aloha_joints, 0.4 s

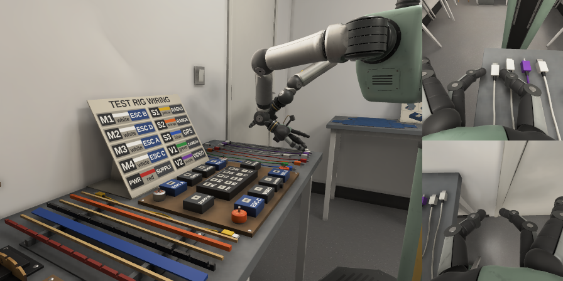R joints 97 16 -127 87 -23 -28 -140, 725 -5 83, 70 26 -67, 41 -91 6, 24, tips 0 -22 145, 23 102 129, 0 20 147, -23 102 129. L joints 86 10 -128 70 -52 66 86, 393 13 21, -77 -36 -53, -39 92 -7, 23, tips 0 21 145, 23 -103 129, 0 -20 146, -23 -103 129. Torso joints 721. Base. Camera -311 1091 317, 77 -60 -21, -61 -79 0
[1.494, 0.170, -2.230, 1.226, -0.900, 1.153, 1.496, 0.19, 0.000, 0.021, 0.145, 0.023, -0.103, 0.129, 0.000, -0.020, 0.146, -0.023, -0.103, 0.129, 1.691, 0.275, -2.211, 1.515, -0.403, -0.494, -2.449, 0.19, 0.000, -0.022, 0.145, 0.023, 0.102, 0.129, 0.000, 0.020, 0.147, -0.023, 0.102, 0.129, 0.721, 0.000, 0.000, 0.000]

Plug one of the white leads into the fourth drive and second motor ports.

[1.485, 0.168, -2.238, 1.216, -0.896, 1.152, 1.490, 0.19, 0.000, 0.022, 0.145, 0.023, -0.103, 0.129, 0.000, -0.020, 0.147, -0.023, -0.103, 0.129, 1.691, 0.275, -2.211, 1.515, -0.403, -0.494, -2.450, 0.19, 0.000, -0.021, 0.145, 0.023, 0.103, 0.129, 0.000, 0.020, 0.147, -0.023, 0.103, 0.129, 0.721, 0.000, 0.000, 0.000]
